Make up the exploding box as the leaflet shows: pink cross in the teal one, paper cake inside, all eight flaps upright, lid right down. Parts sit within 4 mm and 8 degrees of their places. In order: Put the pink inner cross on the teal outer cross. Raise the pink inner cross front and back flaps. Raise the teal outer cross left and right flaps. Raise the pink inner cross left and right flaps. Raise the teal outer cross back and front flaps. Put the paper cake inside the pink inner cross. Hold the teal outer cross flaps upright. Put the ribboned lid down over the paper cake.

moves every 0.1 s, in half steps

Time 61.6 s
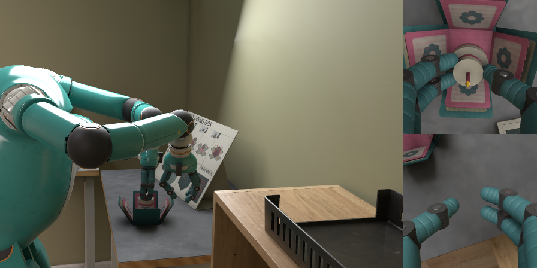C512 R490618586501593537600500497022t500480646i512519647m488519647e446565502 L464632623493600499488500599024t500521645i512480647m488479647e445577694

L500558500
L500550500
L500536500
L500524500t500496499i500503499m500504499
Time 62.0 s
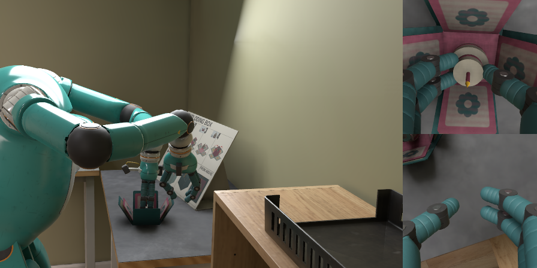C512 R490618586501593537600500497022t500480646i512519647m488519647e446565502 L464642623493600499488500599025t500521645i512480647m488479647e443583694

L500512500t500499500i500501500m500501500
Lt500501500i500499500m500499500
Lt500502500i500498500m500498500
Lt500503500i500496500m500496500
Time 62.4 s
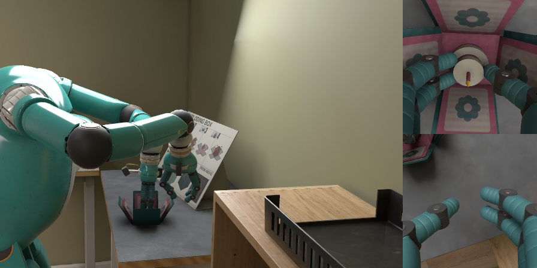C512 R490618586501593537600500497022t500480646i512519647m488519647e446565502 L464643623494600499488500599028t500523646i512478647m488478647e443584694

Lt500504500i500495500m500495500
Lt500508500i500491500m500492500
hold
hold
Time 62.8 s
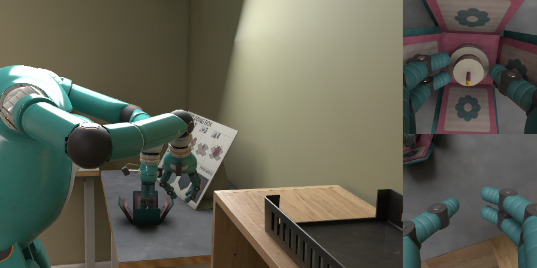C512 R490618586501593537600500497022t500480646i512519647m488519647e446565502 L464643623494600499488501599043t500531646i512470647m488470647e443584694

Lt500502500
hold
hold
R496500506499494498500 L500474500
R492500513497486497500 L499446498
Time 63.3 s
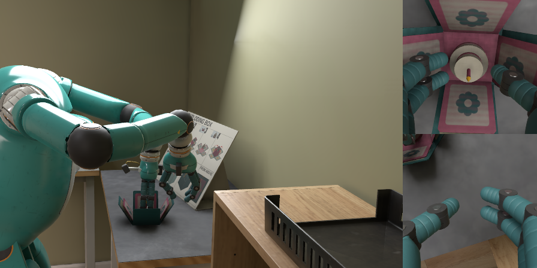C512 R490618586500593537600500499022t500480646i512519647m488519647e446565502 L464641623493600499488501599045t500532646i512469647m488469647e443583694

R488500521496478495500 L500426500
R485502524496472495500 L499420503499498503500
R485502524494470496500 L499422511492488507500
R485502524494470496500 L500432519485480513500
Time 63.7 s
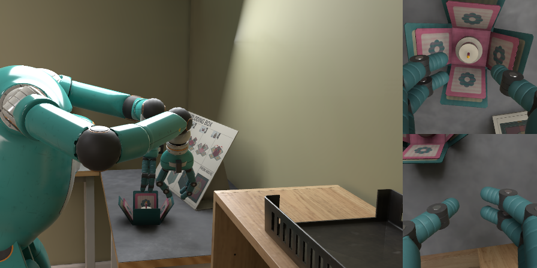C512 R486618591497594533598496521022t500480646i512519647m488519647e450567506 L464622624491599494482504598045t500532646i512469647m488469647e445575696

R485500526494470494500 L499448523482476516500
R483500526494470494500 L499462523482474516500e488500546
R483500525494470496500 L497470524482472514500
R483500525494470496500e520500523 L497474524480472515500
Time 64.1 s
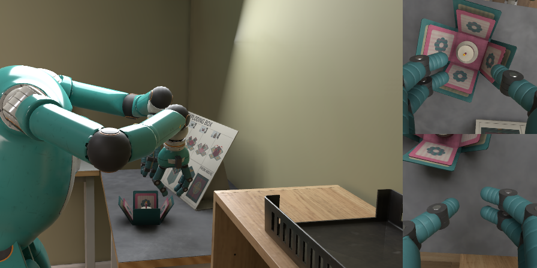C512 R483618596494596528590493543022t500480646i512519647m488519647e455569511 L463614628482596477461515591045t500532646i512469647m488469647e442575705

R483502526496470493500 L499480523480474517500
R483500526496470493500 L500484525480474517500
R483502525494472496500 L497488524480474515500
R485500526494472496500 L497490524482474514500
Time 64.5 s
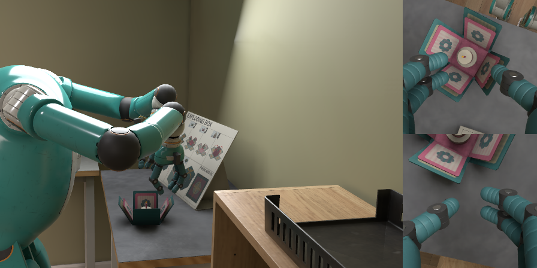C512 R479618602493597523578491562022t500480646i512519647m488519647e459569516 L463610633478589459442522579045t500532646i512469647m488469647e437580715

R483500526494470496500 L497494524482474516500
R483502525494470496500 L497496524480474517500
R483500525494470494500 L497498524480472515500
R483500525494470494500 L497500524480472515500
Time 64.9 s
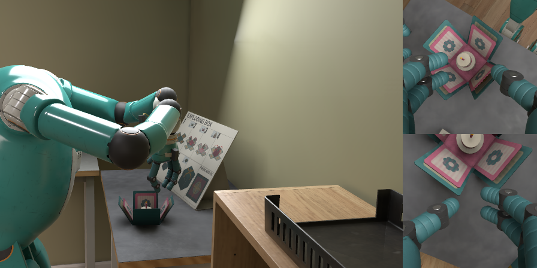C512 R475619607492598517561491579022t500480646i512519647m488519647e463571523 L462609638478579442425524561045t500532646i512469647m488469647e429586724

R483500526496470495500 L497504524480474515500
R483502526496470495500 L497506522480474515500
R483502526494470496500 L497510522480474517500
R483500525494472494500 L497516524482474516500
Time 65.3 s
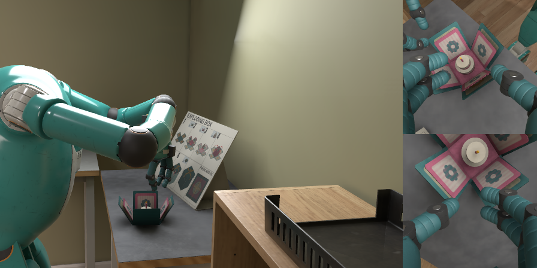C512 R471619612493599512541492591022t500480646i512519647m488519647e467571530 L462610643483567427412522541045t500532646i512469647m488469647e419593731

R483500525494472494500 L497522524482474514500
R483500525494470496500 L495530523480474515500
R483500526496470495500 L497544522480472515500
R483502526496470495500 L497556524480472515500
